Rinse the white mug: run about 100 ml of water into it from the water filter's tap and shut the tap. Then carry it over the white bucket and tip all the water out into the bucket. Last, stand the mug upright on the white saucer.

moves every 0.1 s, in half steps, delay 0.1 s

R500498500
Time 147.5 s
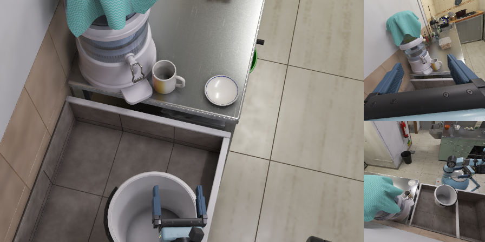C566 R499810344492507599598517506094e555845195

R496482493499502496500
R489458483497502492500e492490506
R480432472494504486500e483482511
R476412462491506483500e475476517
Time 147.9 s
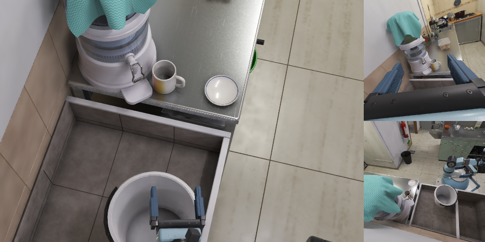C566 R497803341495510599599512504094e553843197

R473402456490506482500e469468523
R470398456490506482500e468462527
R469398460489502483500e463458531
R467396465489496489500e458462537
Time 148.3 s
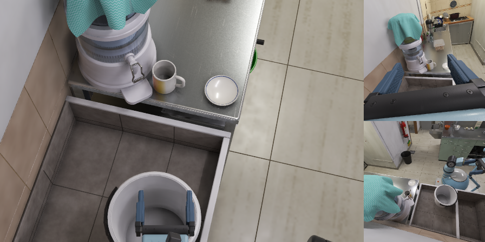C566 R491782331500518598600499500094e546835202

R467394470487486493500e469448537
R465394476484478499500e487430538
R466398483484472504500e497420540
R463404489484468507500e513414538
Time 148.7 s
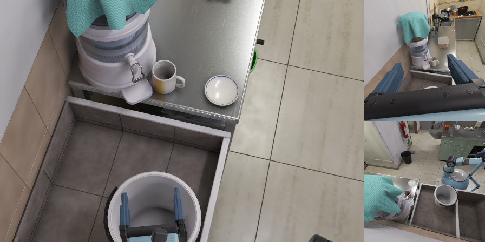C566 R483760326487528595599497514094e542822210

R467414501483464509500e524408541
R472426517482462507500e528406545
R473438538484462504500
R477450557486462503500
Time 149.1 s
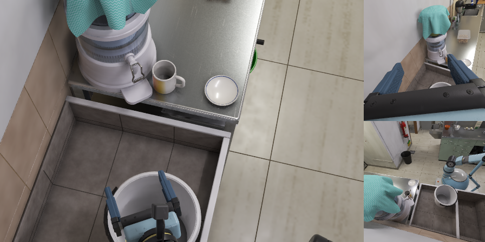C566 R477745329463539584592504539094e547802220

R483464576486462500500
R486478593489462497500
R489488605490462496500
R493498609490466496500
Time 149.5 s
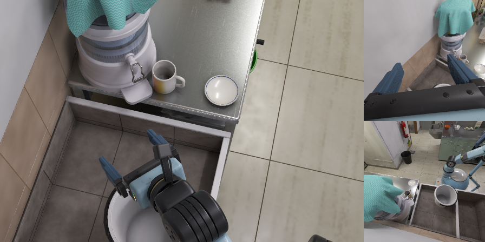C566 R474739347443547568579507561094e559780236

R496506612493468496500
R497512610496470496500e555418609
R502520612496474496500
R503530607497476494500
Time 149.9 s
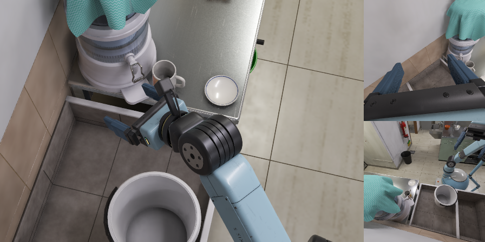C566 R474741370432552552564507576094e570762259

R504540603497478494500
R507550600497482494500
R510560595499486496500
R511568588499488496500
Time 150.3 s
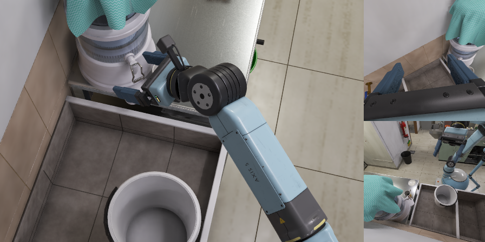C566 R475752391428556542554506584094e577754280

R514576579500492497500
R516584575500496497500
R516590564
R518594561500502497500
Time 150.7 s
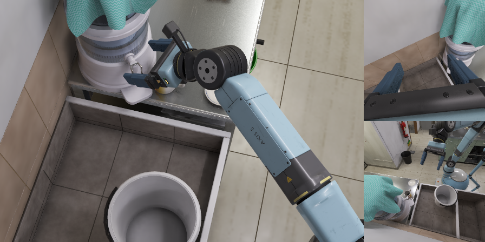C566 R478770408428557539550505586094e583750294

R518598552501504499500
R520600548501506499500
R520602545500508500500
R520600545501508499500
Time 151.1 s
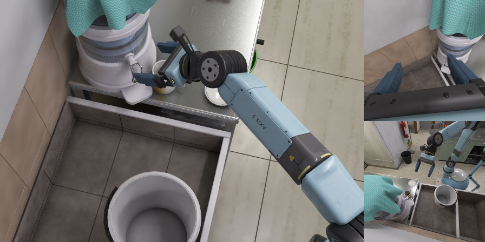C566 R482792418430557542553504584094e588749304

R521602547501506499500
R518602547501506499500
R518602547500508500500
R520600545500508500500e534510593
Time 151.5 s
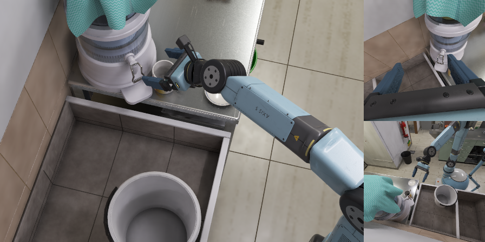C566 R486814429432557546558503582094e598749323

R520600545501506499500e519514583
R518602544501506499500e510516583
R518602547501506499500e513522592
R520602545501506499500
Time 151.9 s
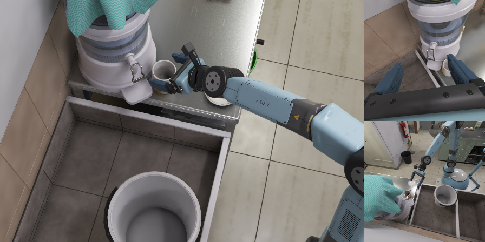C566 R490836438434557549561502579094e601752341

R521602547501508499500
R521600547501508499500
R518602547501506499500e533556620
R520602548500506500500e543570627
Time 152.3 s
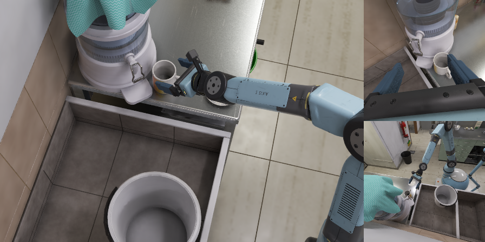C566 R494858448437558553565501576094e607762365

R520600545500508500500
R518598544503506500500
R516584538503506500500
R514564528
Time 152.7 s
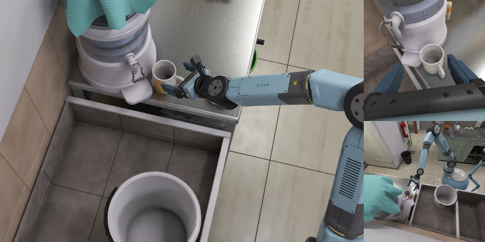C566 R499879458440557556568500573094e614778388

R506534511
hold
R500498500
hold
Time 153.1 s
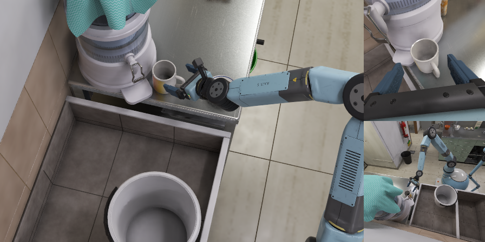C566 R499883460440557556569500572094e615782392

hold
hold
hold
R499494499
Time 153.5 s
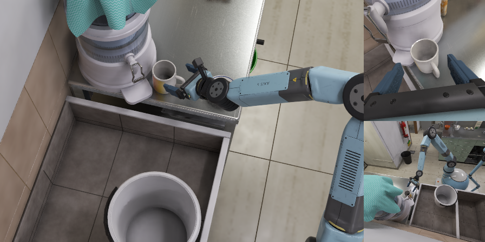C566 R499883460440557556569500572094e615782392

hold
R500494497
hold
hold
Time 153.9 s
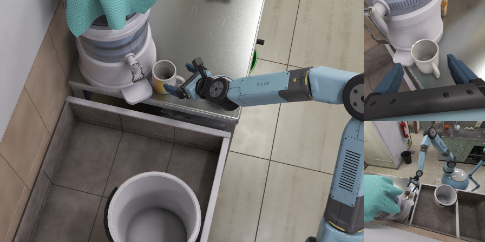C566 R499883460440557556569500572094e615781392

R486514511
R473532524
R465544533
R463542534
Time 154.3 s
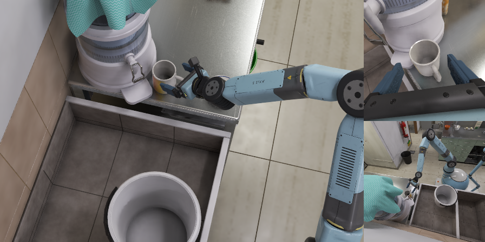C566 R495889464440557556569500572094e612787398

R462542535
R468540533
R473532524
R480524517
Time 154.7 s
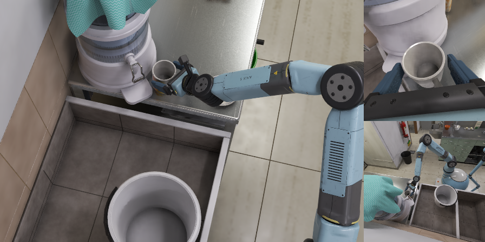C566 R488898471440557556569500573094e605796407

R490510510
hold
hold
hold
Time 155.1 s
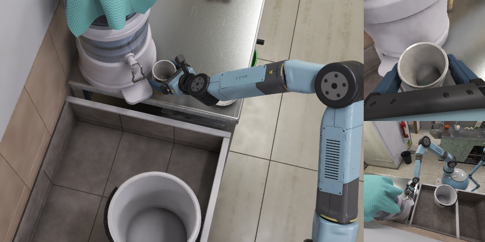C566 R487900472440557556569500572094e604798408

R499496499500502500460
R499496499500502500460
R499498499500500500460
R501498499500500500460
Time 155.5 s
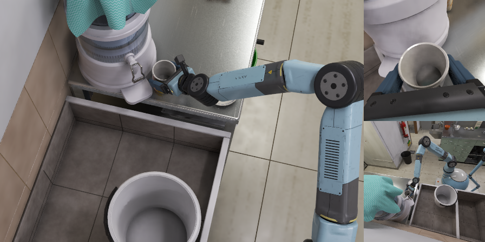C566 R486899472441557557569500572082e604798408

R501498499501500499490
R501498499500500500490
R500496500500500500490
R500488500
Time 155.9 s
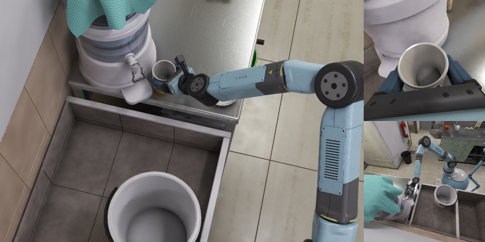C566 R487899472441557557570501572081e604798408

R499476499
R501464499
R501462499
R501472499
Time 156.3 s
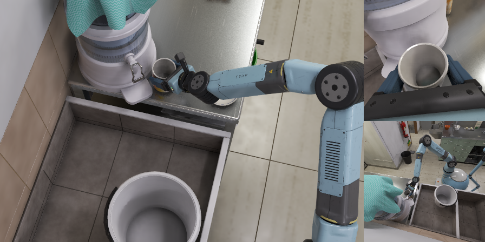C566 R487894472441557557569500572083e603794404

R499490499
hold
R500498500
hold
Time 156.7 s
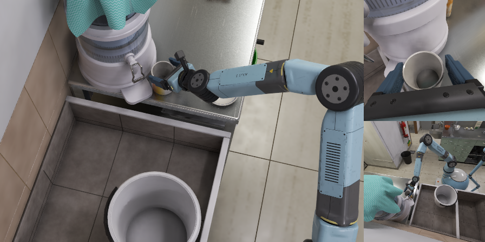C566 R486893472441557557569500572086e603793404

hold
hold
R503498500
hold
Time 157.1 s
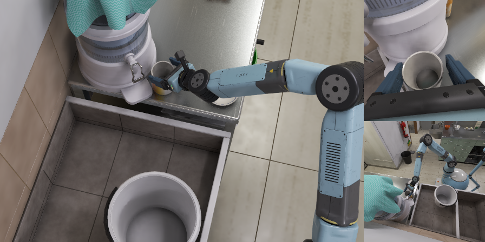C566 R487893472441557557570500572080e603793404

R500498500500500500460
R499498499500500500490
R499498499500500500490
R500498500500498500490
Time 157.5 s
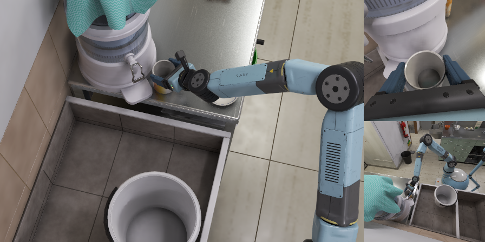C566 R487893473441557557570500572077e603793404

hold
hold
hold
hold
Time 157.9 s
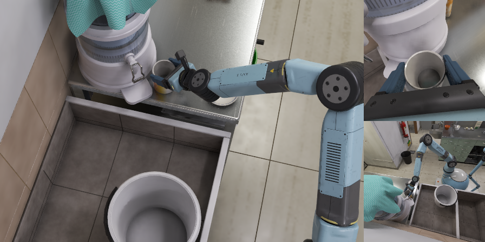C566 R487893473441557557569500572077e604793404

R499498499500500500516
hold
hold
hold
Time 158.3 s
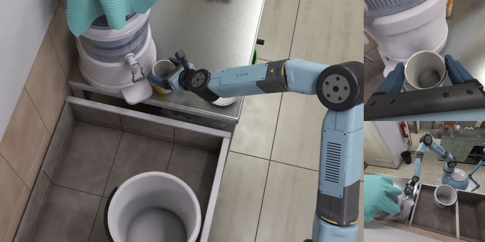C566 R487893473441557557569500572093e603793404

hold
hold
hold
hold
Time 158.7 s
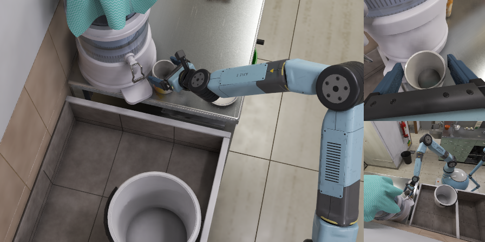C566 R487893473440557557569500572093e603793404

R501512499500496500500
R500526497500492500500e521534527
R500530500500490500500e527544532
R497522497500490500500e526540528
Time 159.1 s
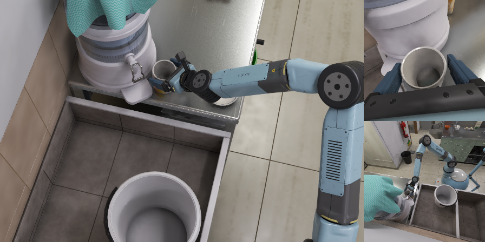C566 R487898473438557554566500575093e607798408

R501512499e517524517
hold
hold
hold
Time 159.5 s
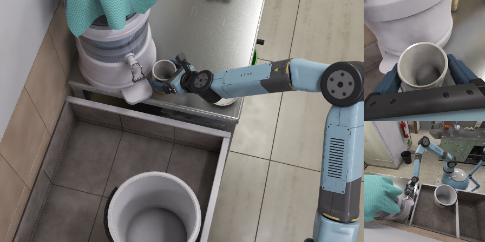C566 R487900473437557552564500577093e609801410

R499498499500500500460
R499498499500500500460
R499496499500500500460
R501496499500500500460
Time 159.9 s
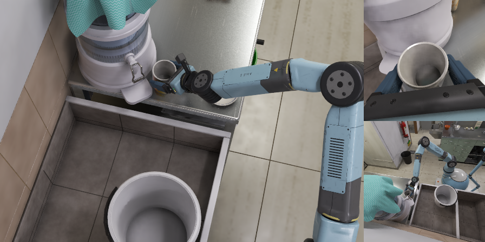C566 R487900472437557552564500577082e609801410

R500496500500500500490
R500496500500500500490
R499494499500500500490
R500486497
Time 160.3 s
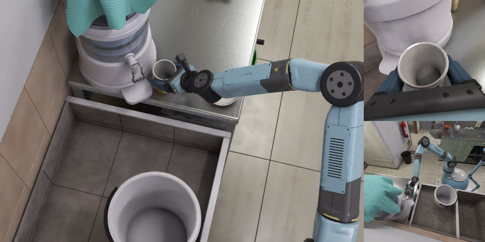C566 R487900473437557552564500577081e609801410

R500474497
R501466499
R500464500
R499472499
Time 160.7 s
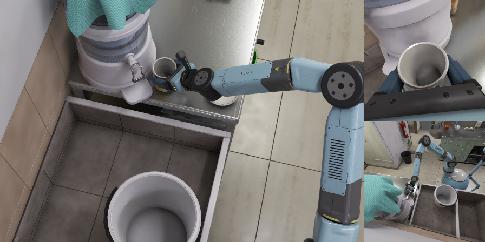C566 R487894473437557552564500577081e608797407

hold
hold
R501496499
R499496496
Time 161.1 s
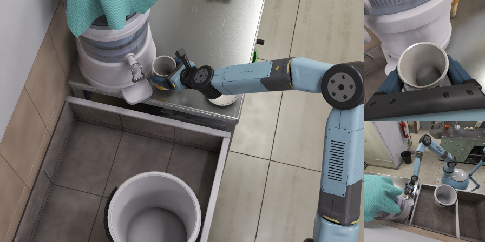C566 R487893473437557552564500577081e608796406

R484496482
R467496465500502500500
R453496453501504499500
R445496451501504499500
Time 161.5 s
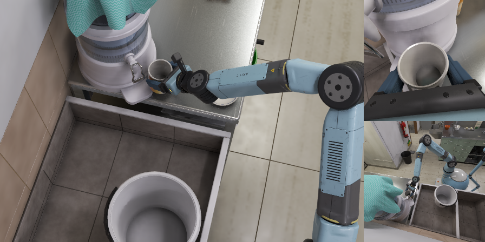C566 R481893467438557553565500576081e603795405

R441496455500504500500
R442498465
R449498475
R460498483
